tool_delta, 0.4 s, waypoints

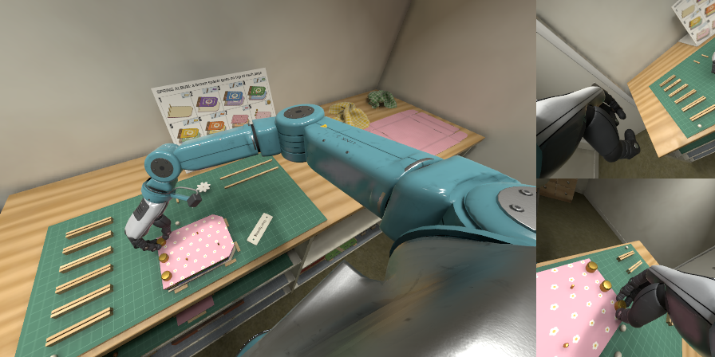R -274 463 216, 1 100 1, -74 1 -67, 10, tips 12 34 123, 24 58 125, 6 59 125. L -504 163 -102, 0 100 0, 60 0 -80, 13, tips 17 -27 107, 17 -67 108, 6 -44 74. Base. Head -37 47. Camera 519, 0 73 68, 100 0 0

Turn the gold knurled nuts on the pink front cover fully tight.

R500500502499500567490t509522492i497490497m500489495 L500499500500500500499t500500500i501500500m500500500 B500500500
